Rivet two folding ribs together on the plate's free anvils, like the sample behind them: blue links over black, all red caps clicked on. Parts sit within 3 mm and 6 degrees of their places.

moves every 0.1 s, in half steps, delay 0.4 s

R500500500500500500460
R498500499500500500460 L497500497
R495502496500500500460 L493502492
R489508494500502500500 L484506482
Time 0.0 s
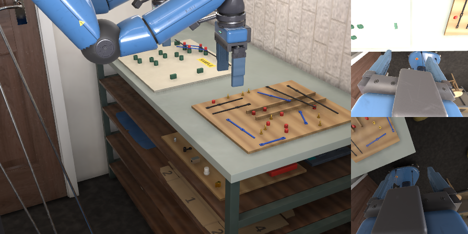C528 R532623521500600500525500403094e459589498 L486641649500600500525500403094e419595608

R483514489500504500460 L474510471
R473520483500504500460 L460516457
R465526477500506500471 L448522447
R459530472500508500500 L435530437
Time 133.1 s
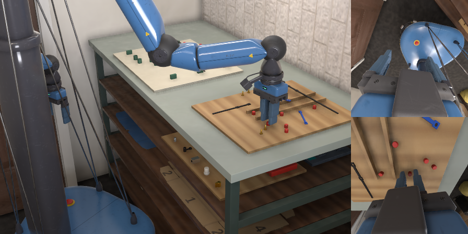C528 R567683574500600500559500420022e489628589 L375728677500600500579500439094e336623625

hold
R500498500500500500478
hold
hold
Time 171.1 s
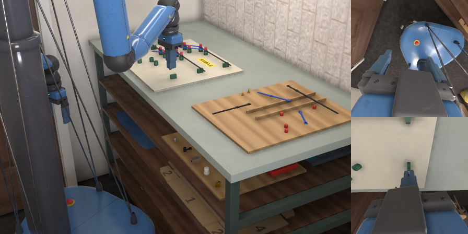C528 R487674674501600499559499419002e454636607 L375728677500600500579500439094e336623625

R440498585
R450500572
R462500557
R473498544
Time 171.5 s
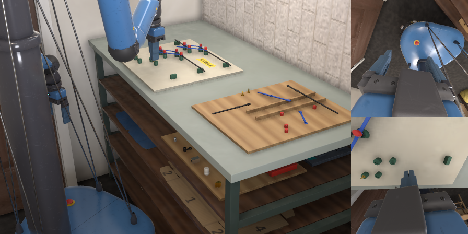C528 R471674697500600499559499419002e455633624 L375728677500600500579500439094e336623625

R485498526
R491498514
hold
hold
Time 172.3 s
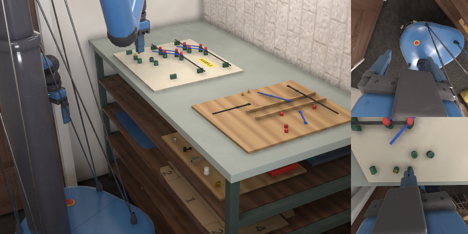C528 R459673714500600500559500419002e453628636 L375728677500600500579500439094e336623625

R500524500
R500520500
R501516498
R500510500
R500506500
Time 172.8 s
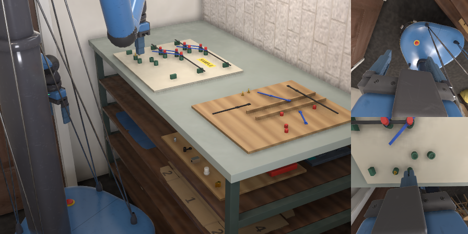C528 R459677715500600500559500419002e453628636 L375728677500600500579500439094e336623625

R500504500
hold
R500502500
hold
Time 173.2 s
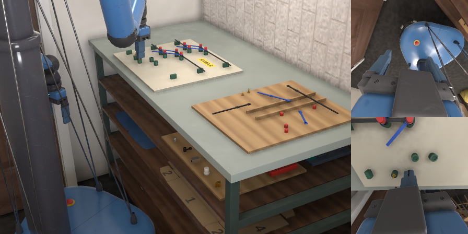C528 R459680715500600500559500419002e453628635 L375728677500600500579500439094e336623625

hold
R500502500500500500520
hold
hold
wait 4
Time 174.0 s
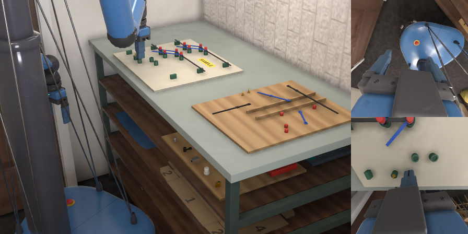C528 R459680714500600500559500419003e453628635 L375728677500600500579500439094e336623625

hold
R500492500
R500484500
R506478496
R512476489
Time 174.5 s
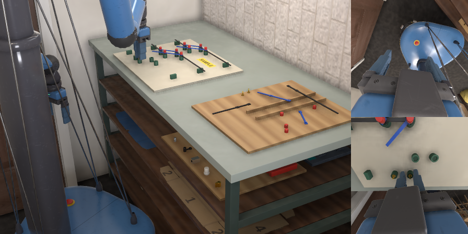C528 R459680714500600500559500419022e453628635 L375728677500600500579500439094e336623625

R524480479
R537484466
R555492449
R570498437
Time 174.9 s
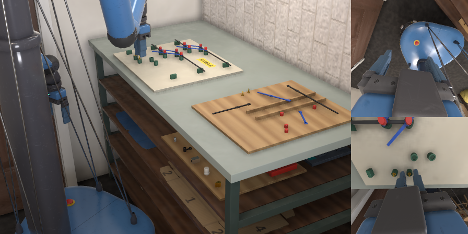C528 R460676713500600500559500419022e453629634 L375728677500600500579500439094e336623625

R582500426
R589500418
R592500415
R594500416
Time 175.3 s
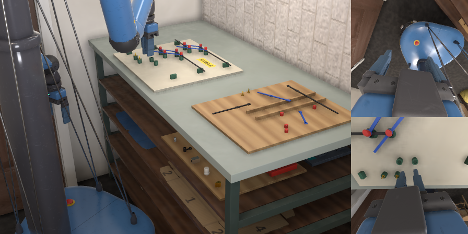C528 R472674703500600500559500419022e456632626 L375728677500600500579500439094e336623625

R594500416
R594500416
R594500416
R594500416
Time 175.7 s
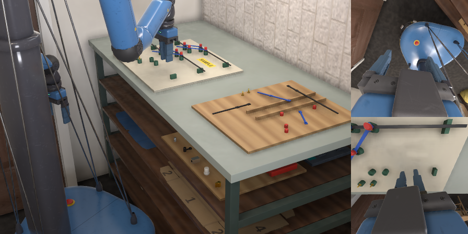C528 R492674685499600501559501419022e459635615 L375728677500600500579500439094e336623625

R596500416
R596500416
R596500416
R596500416
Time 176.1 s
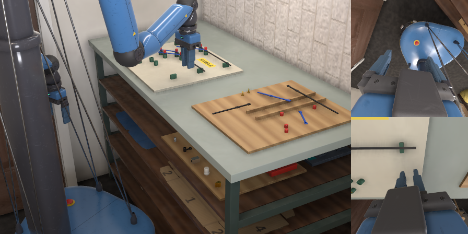C528 R512674666499600501559501419022e461635609 L375728677500600500579500439094e336623625

R590500421
R584500427
R572504436
R560510447
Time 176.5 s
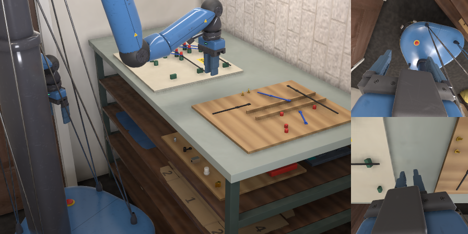C528 R533674648499600501559501419022e467635607 L375728677500600500579500439094e336623625

R548514459
R536516470
R521514482
R511508491
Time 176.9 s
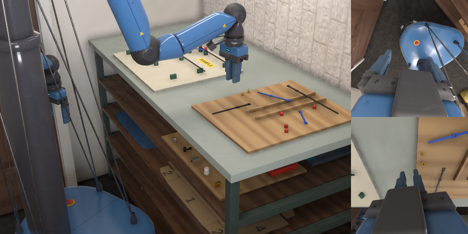C528 R549675633499600500559501419022e476633606 L375728677500600500579500439094e336623625

hold
hold
R500500500
hold
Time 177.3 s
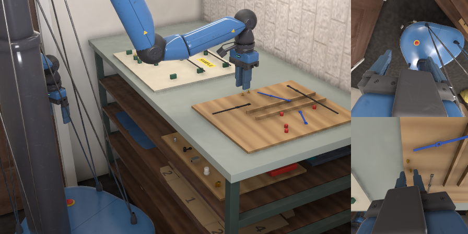C528 R554678629500600500559500419022e479632605 L375728677500600500579500439094e336623625

R500502500500500500496
R502510501
R504520501
R504520501
R500516500
R500512500
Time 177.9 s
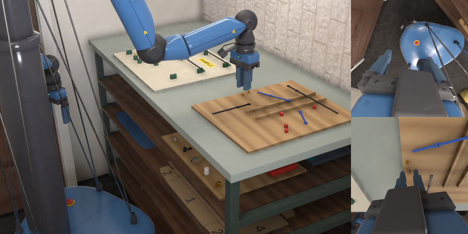C528 R555679629500600500559500419022e479632606 L375728677500600500579500439094e336623625

R500508500
R500504500
hold
hold
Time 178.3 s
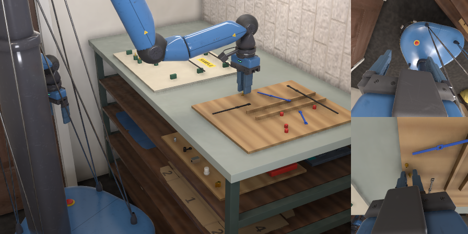C528 R555683629500600500559500419018e479632605 L375728677500600500579500439094e336623625

R500498500500500500488
hold
hold
R500500500
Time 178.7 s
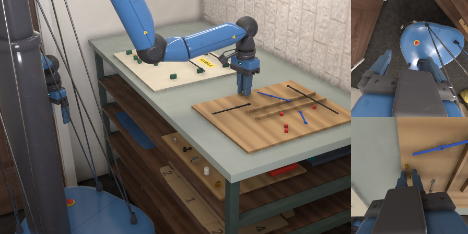C528 R555684629500600500559500419018e479632605 L375728677500600500579500439094e336623625

hold
hold
R500500500500500500497
hold
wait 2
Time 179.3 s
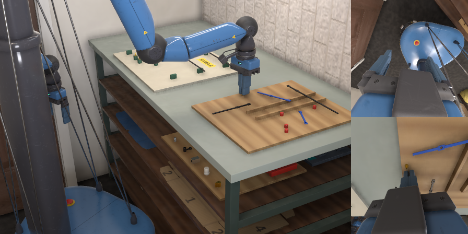C528 R555684629500600500559500419003e479632605 L375728677500600500579500439094e336623625

R500488500
R497476501
R494464504
R490462511
R476466526
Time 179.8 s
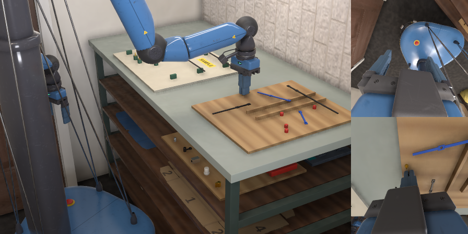C528 R555683629500600500559500419002e479632606 L375728677500600500579500439094e336623625

R461474542
R445486557
R431496572
R421500585
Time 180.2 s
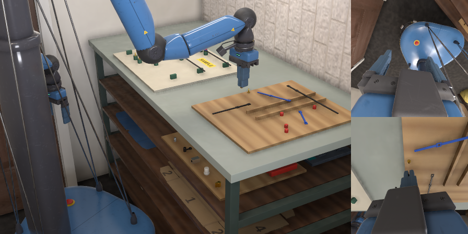C528 R552675632500600500559500419002e478632606 L375728677500600500579500439094e336623625

R412500593
R408500596
R408500598
R408500598
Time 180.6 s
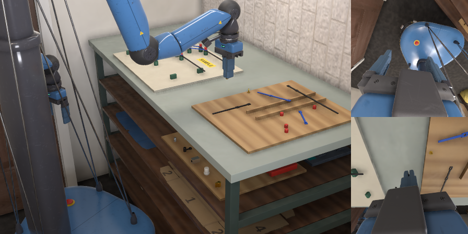C528 R538673647500600499559499419002e470634608 L375728677500600500579500439094e336623625

R408500598
R408500598
R408500598
R407500600
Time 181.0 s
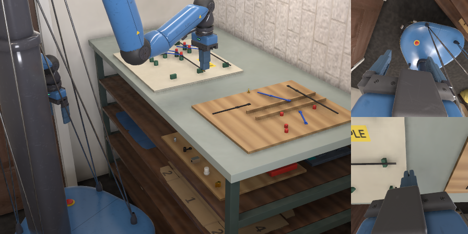C528 R517673668501600499559499419002e464634612 L375728677500600500579500439094e336623625

R409500600
R414500593
R420500587
R432498576
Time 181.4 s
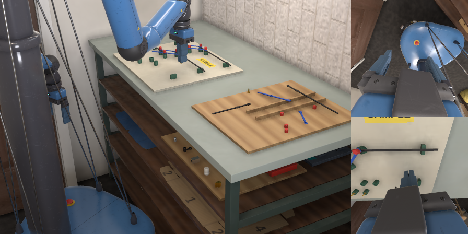C528 R497674690500600499559499419002e462633620 L375728677500600500579500439094e336623625

R443498563
R456500549
R467500535
R480498521
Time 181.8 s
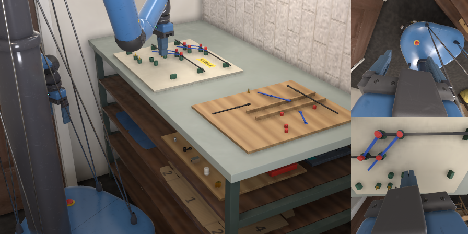C528 R480674708500600499559499419002e459629633 L375728677500600500579500439094e336623625

R490498511
hold
hold
hold
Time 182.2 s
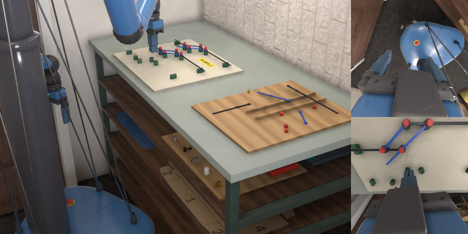C528 R472674717500600500559500419002e458626639 L375728677500600500579500439094e336623625

hold
R500510500
R501522498
R501524498
R500520500
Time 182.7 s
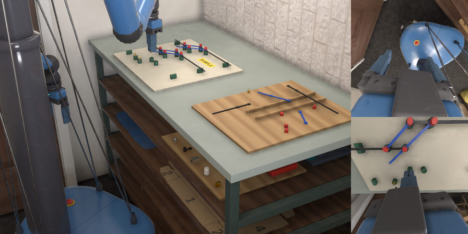C528 R471674717500600500559500419002e458626639 L375728677500600500579500439094e336623625

R500514500
R500510500
R500508500
R500506500
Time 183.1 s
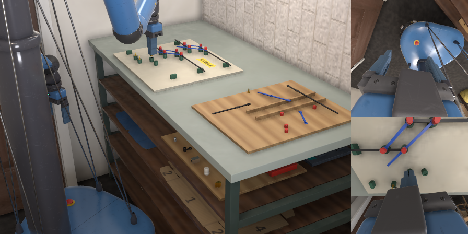C528 R471678717500600500559500419002e457626639 L375728677500600500579500439094e336623625

hold
hold
R500502500500500500520
hold
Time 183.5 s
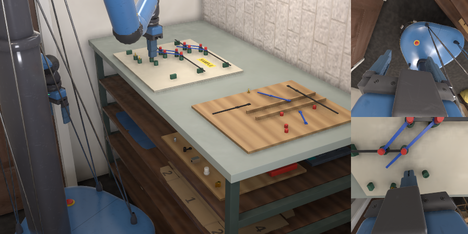C528 R471680717500600500559500419002e457626639 L375728677500600500579500439094e336623625

hold
hold
hold
hold
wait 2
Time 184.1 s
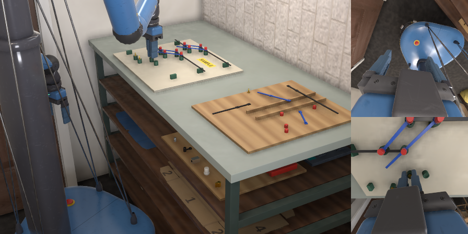C528 R471680717500600500559500419022e457626639 L375728677500600500579500439094e336623625

R500492500
R501484498
R504478495
R512476489
R525478477
R540484463
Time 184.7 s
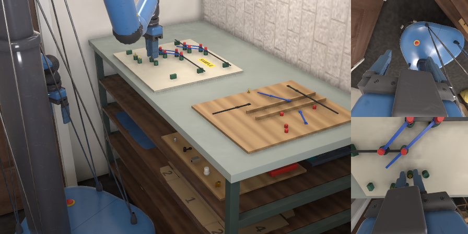C528 R471679717500600500559500419022e457626639 L375728677500600500579500439094e336623625

R558492446
R574498432
R586500419
R593500411
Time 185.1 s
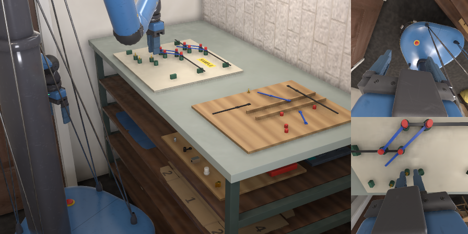C528 R475674713500600500559500419022e459628635 L375728677500600500579500439094e336623625

R597500408
R598500409
R598500409
R598500409
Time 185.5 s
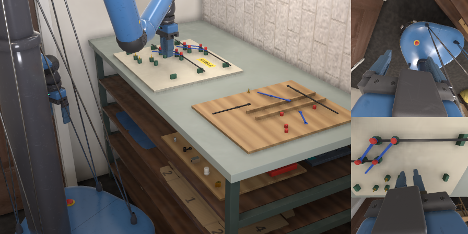C528 R493674697500600500559501419022e463632624 L375728677500600500579500439094e336623625

R598500409
R600500409
R600500409
R600500409
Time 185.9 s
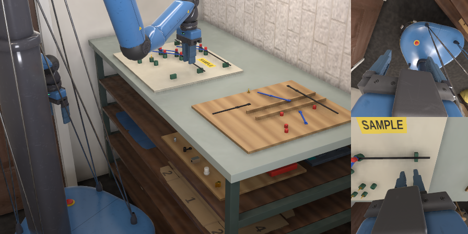C528 R514674677499600501559501419022e466633616 L375728677500600500579500439094e336623625

R595500414
R588500420
R576506431
R564510443
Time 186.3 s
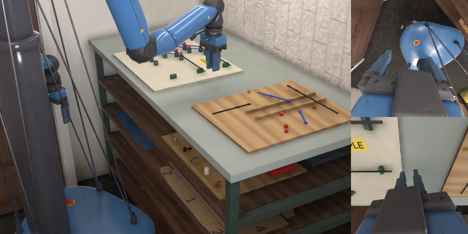C528 R536674657499600501559501419022e473633612 L375728677500600500579500439094e336623625

R551514456
R537516466
R522512480
R511508491
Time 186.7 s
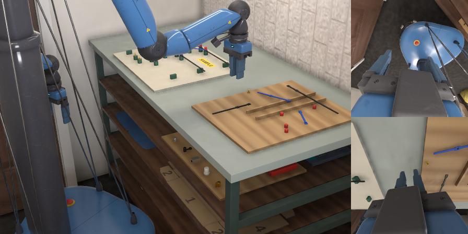C528 R553675641499600500559501419022e482630610 L375728677500600500579500439094e336623625

hold
hold
hold
R500510500500500500496
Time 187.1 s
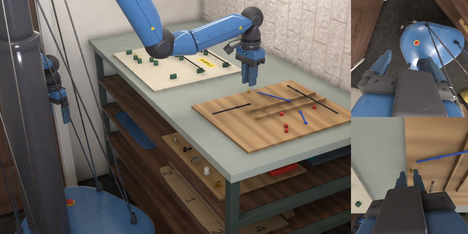C528 R560678634500600500559500419022e486629609 L375728677500600500579500439094e336623625

R500522500
R500522500
R500518500
R500512500
